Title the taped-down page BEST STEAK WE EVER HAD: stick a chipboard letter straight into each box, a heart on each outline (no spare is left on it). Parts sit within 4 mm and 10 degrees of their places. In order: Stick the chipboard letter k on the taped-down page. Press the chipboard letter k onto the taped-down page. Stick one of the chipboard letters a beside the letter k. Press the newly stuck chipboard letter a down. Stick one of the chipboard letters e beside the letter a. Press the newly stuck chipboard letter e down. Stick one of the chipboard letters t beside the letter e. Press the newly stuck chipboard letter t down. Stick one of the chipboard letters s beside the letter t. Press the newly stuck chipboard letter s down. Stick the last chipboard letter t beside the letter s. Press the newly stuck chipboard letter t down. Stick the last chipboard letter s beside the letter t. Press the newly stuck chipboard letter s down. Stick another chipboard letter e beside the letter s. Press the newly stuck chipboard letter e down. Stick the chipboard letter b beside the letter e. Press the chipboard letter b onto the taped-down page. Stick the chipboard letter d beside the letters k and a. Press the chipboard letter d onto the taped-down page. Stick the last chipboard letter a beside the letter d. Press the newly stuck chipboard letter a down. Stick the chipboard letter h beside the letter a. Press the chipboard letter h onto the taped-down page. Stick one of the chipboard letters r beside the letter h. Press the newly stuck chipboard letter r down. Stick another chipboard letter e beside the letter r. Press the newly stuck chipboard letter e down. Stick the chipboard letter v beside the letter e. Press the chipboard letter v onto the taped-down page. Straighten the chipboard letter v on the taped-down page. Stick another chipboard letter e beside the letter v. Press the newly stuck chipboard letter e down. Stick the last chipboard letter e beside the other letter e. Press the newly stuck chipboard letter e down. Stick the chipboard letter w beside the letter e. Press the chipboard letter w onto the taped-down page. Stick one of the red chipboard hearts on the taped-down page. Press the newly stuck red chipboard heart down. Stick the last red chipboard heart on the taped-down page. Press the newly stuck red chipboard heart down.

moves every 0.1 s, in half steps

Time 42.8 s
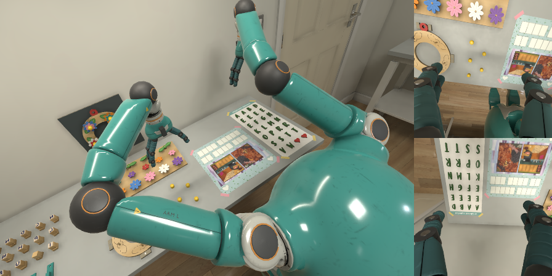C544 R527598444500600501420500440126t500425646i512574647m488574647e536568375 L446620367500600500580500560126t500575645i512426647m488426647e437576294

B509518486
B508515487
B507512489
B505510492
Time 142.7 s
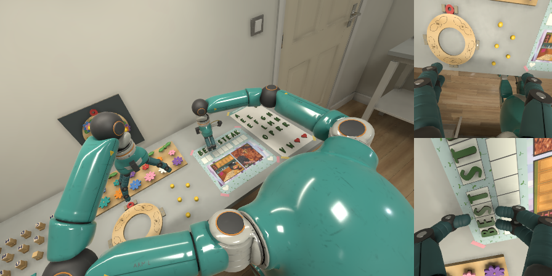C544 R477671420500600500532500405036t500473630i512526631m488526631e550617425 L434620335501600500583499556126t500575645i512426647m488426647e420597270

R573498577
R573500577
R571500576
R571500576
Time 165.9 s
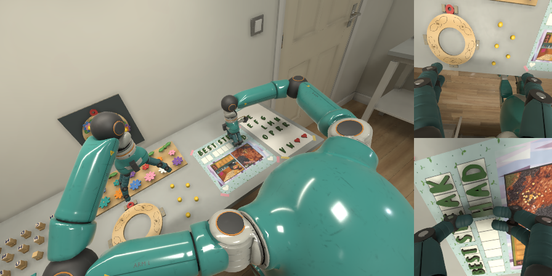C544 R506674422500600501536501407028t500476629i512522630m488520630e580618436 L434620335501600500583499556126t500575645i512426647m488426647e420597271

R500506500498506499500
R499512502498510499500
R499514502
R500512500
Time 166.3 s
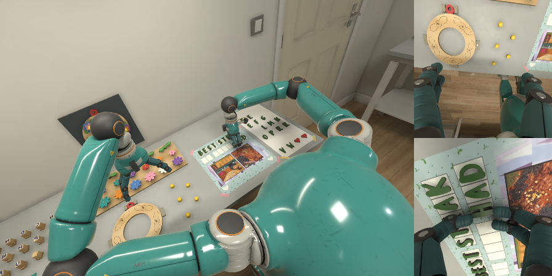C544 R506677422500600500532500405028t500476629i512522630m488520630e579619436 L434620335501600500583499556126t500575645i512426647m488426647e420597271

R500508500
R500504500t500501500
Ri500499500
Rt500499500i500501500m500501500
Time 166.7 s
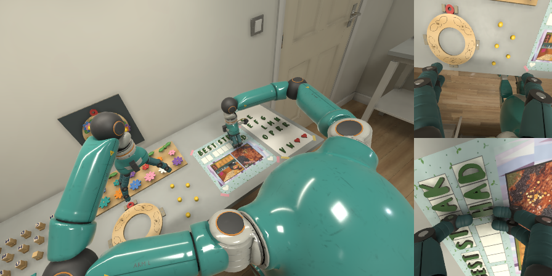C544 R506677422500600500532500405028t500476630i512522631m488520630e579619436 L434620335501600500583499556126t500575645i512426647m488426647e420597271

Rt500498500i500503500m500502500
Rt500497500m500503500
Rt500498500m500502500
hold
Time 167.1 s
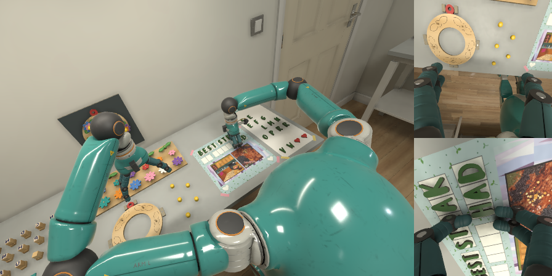C544 R506677422500600500532500405032t500474629i512525631m488523630e580619436 L434620335501600500583499556126t500575645i512426647m488426647e420597271

R500494500t500499500
R501490498
R509492489m500501500
R520498481m500502500
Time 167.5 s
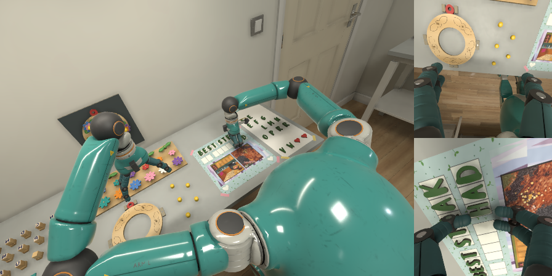C544 R507676421500600500532500405033t500474629i512525631m488523630e580619436 L434620335501600500583499556126t500575645i512426647m488426647e420597271

R520502481
R513504486t500501500
R505508494m500501501
R501514498
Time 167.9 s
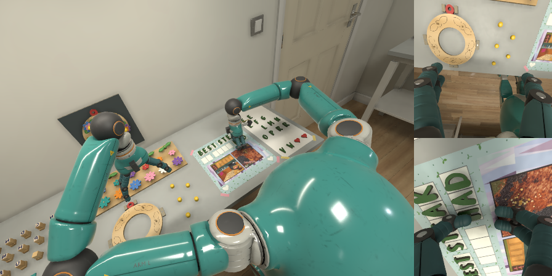C544 R510677419500600500532500405033t500474629i512525631m488525630e582619436 L434620335501600500583499556126t500575645i512426647m488426647e420597271

hold
R501510498
Rt500499502
hold
R501506498t500499503
R501496498
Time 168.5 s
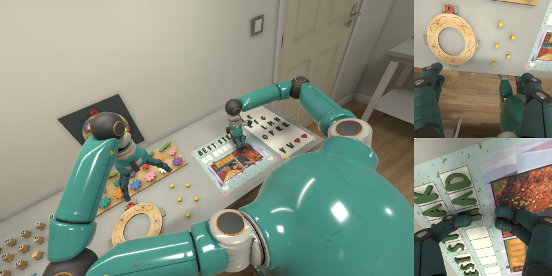C544 R510677419500600501532501405033t500475629i512525631m488525631e582619436 L434620335501600500583499556126t500575645i512426647m488426647e420597271

R503486499t500498503
R514482504
R529482509t500498500i500501500m500501500
R550484516t500499499
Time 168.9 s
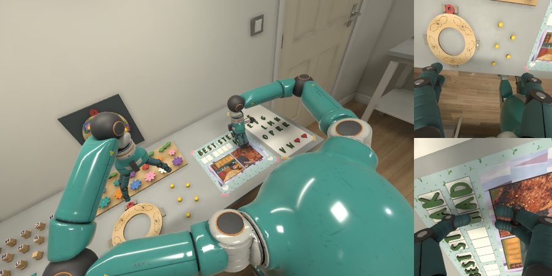C544 R514674420500600500532500405036t500472631i512525631m488526631e586617437 L434620335501600500583499556126t500575645i512426647m488426647e420597271

R566484524500498500500i500501500
R580488528t500500499
R590492530500498500500
R593496532e600478484
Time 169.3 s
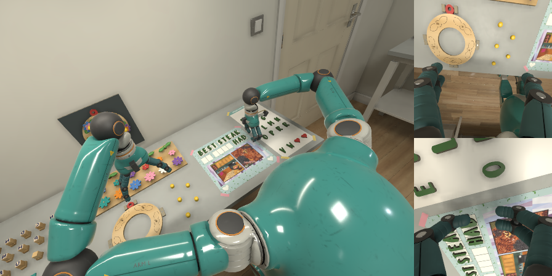C544 R532671426500600500534500406036t500472630i512526631m488526631e604615436 L434620335501600500583499556126t500575645i512426647m488426647e420597271

R593498532498498499500e599476477
R593500532e593476470
R591500531500498500500
R588504529501496498500
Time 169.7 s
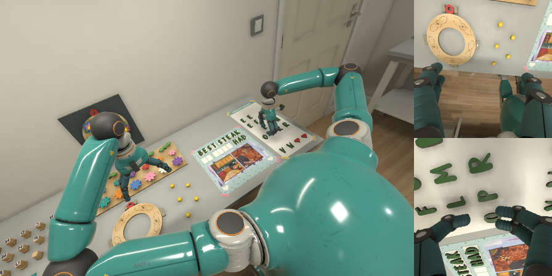C544 R552671433500600500535500406036t500472630i512526631m488526631e625609430 L434620335501600500583499556126t500575645i512426647m488426647e420597271

R580506528
R564508523
R548508515
R525506507
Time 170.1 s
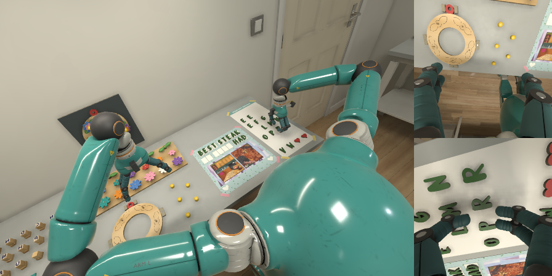C544 R565673437500600500536500407036t500472630i512526631m488526631e637605423 L434620335501600500583499556126t500575645i512426647m488426647e420597271

hold
hold
hold
R497510501500498500500
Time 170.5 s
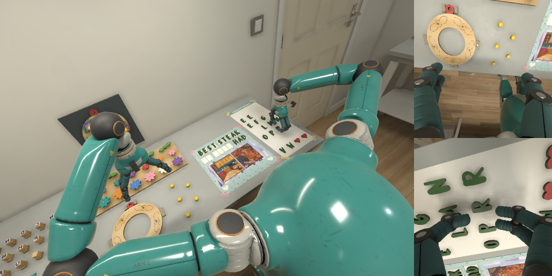C544 R565673438500600500536500407036t500472630i512526631m488526631e637605422 L434620335501600500583499556126t500575645i512426647m488426647e420597271

R497518501
R500520500
R500516500
R500510500
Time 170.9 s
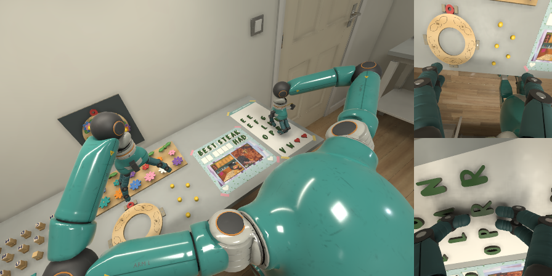C544 R565677438500600500537500407036t500472630i512526631m488526631e637606423 L434620335501600500583499556126t500575645i512426647m488426647e420597271

R500508500
hold
hold
Rt500504500i500496500m500495500
Rt500505500i500495500
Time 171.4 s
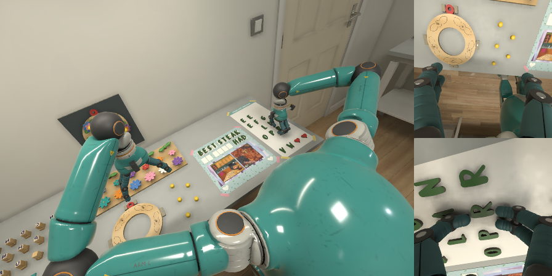C544 R565678438500600500537500407035t500473629i512525631m488525631e637607423 L434620335501600500583499556126t500575645i512426647m488426647e420597271

Ri500495500m500495500
Rt500503500i500495500m500496500
Rt500500499i500499499m500499499
Rt500501499i500498499m500499499
hold
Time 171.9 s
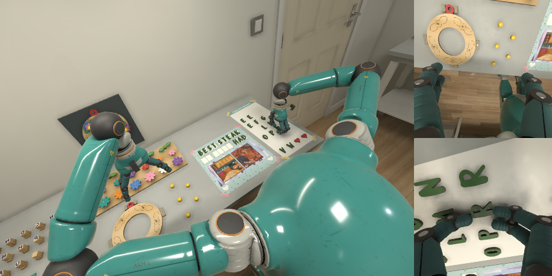C544 R565678438500600500537500407028t500476629i512522631m488520630e637607423 L434620335501600500583499556126t500575645i512426647m488426647e420597271

R500500500t500503499i500497499m500498499
R500498500
R498494499i500496499m500498500
R494490499
R482486496t500503499
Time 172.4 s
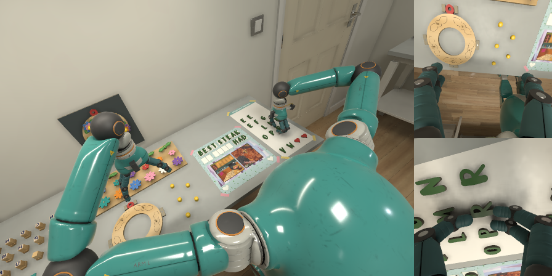C544 R564677437500600500537500407027t500476629i512522631m488518630e636607423 L434620335501600500583499556126t500575645i512426647m488426647e420597271

R465482491
R444482483m500499500
R427486478e438514535
R414488476
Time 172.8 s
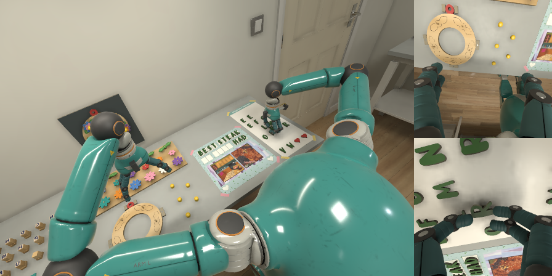C544 R553673434500600500537500407026t500476629i512522631m488517630e627609429 L434620335500600500583500556126t500575645i512426647m488426647e420597271

R409490474
R407494473
R407496473
R407496473
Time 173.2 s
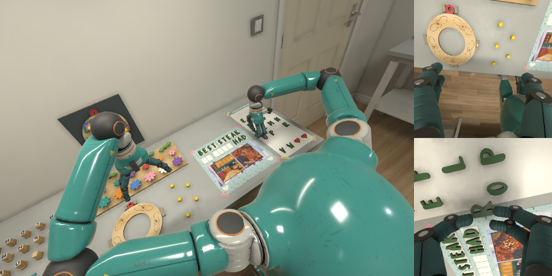C544 R533671428501600500537500407026t500476629i512522631m488517630e607614436 L434620335500600500583500556126t500575645i512426647m488426647e420597271

R408496471e403506511
R408500471
R409506474
R413512474
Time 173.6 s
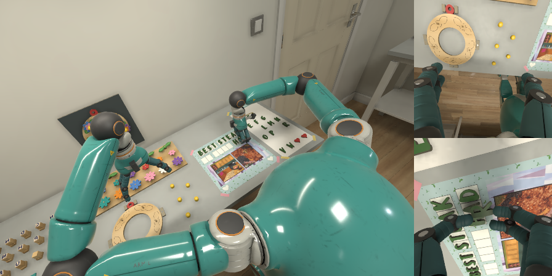C544 R513671422501600500537499407026t500476629i512522631m488517630e586616437 L434620335500600500583500556126t500575645i512426647m488426647e420597271

R419512476
R436510482
R454510486
R477508494
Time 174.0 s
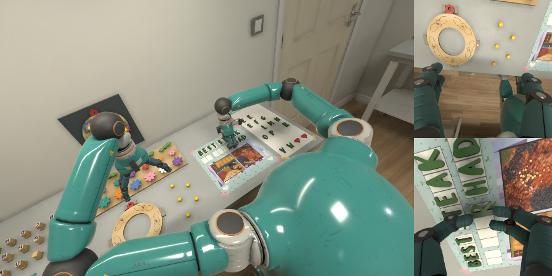C544 R499674417501600500537499407026t500476629i512522631m488517630e571618434 L434620335501600500583500556126t500575645i512426647m488426647e420597271

R492502498
hold
hold
R500508500499502502500
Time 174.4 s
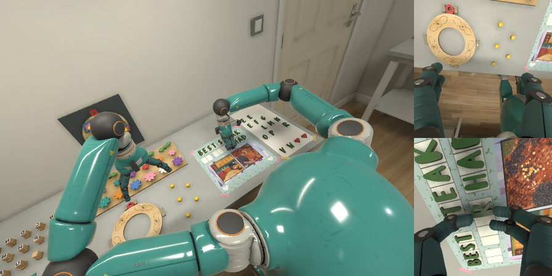C544 R497674417500600500537500407026t500476629i512522631m488517630e570619434 L434620335501600500583499556126t500575645i512426647m488426647e420597271

R500514500
R500514500500502500500
R500510500
R500508500
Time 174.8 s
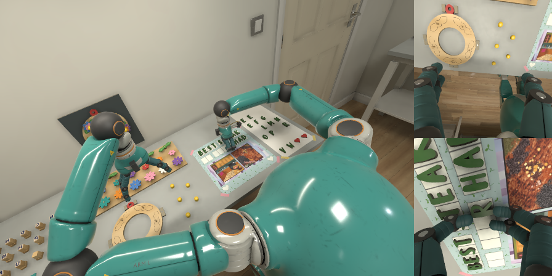C544 R497677417500600500535500406026t500476629i512522631m488517630e570620434 L434620335501600500583499556126t500575645i512426647m488426647e420597271

Rt500502499
R500502500t500501500i500499500
R500500500t500499500i500501500m500501500
Rt500498500i500502500m500502500
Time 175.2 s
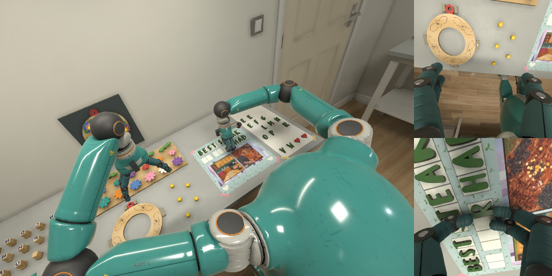C544 R497677417500600500535500406026t500476630i512522631m488517630e570620434 L434620335501600500583499556126t500575645i512426647m488426647e420597271

Rt500496500i500504500m500504500
Rt500498500i500502500m500506500
Rm500506501
hold
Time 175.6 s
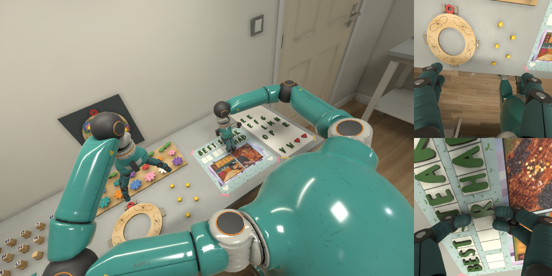C544 R497677417500600500535500406033t500473630i512525631m488522630e570620434 L434620335501600500583499556126t500575645i512426647m488426647e420597271

hold
R500494500
R501490498
R511492490
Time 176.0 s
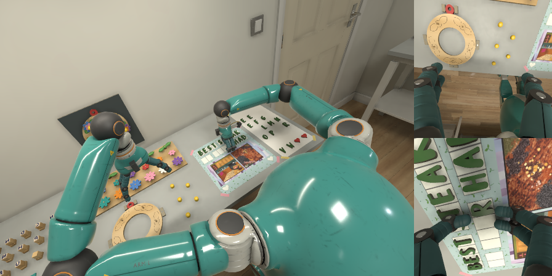C544 R497676417500600500535500406034t500474630i512525631m488524631e571620434 L434620335501600500583499556126t500575645i512426647m488426647e420597271

R520496481
R520500481
R513504486
R507510494
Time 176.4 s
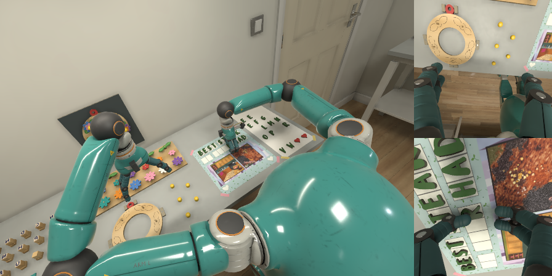C544 R501676413500600500535500406034t500474630i512525631m488524631e573620435 L434620335501600500583499556126t500575645i512426647m488426647e420597271

R503516499
hold
Rt500500501
R501508498
Rt500500502
R501506498
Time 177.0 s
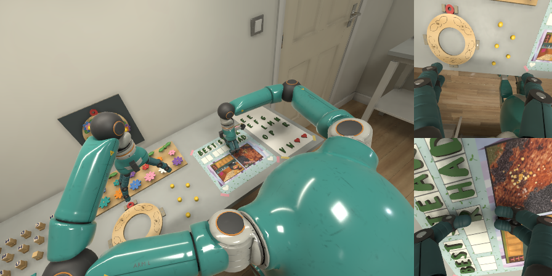C544 R501677413499600500535501406033t500474628i512525631m488524631e573620435 L434620335501600500583499556126t500575645i512426647m488426647e420597271

R501496498
R502486501t500500502
R507480514
R515480529t500498500i500501499m500502500
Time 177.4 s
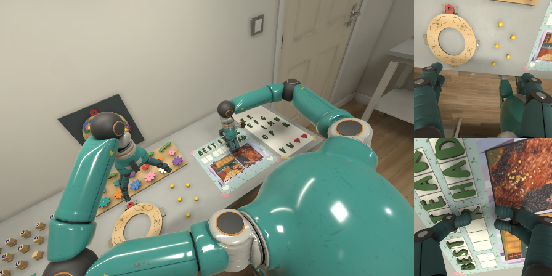C544 R502675414500600500535500406033t500474630i512525631m488524631e574619435 L434620335501600500583499556126t500575645i512426647m488426647e420597271

R529484548
R537486568t500499499
R546488583i500501500
R551492591e559482505
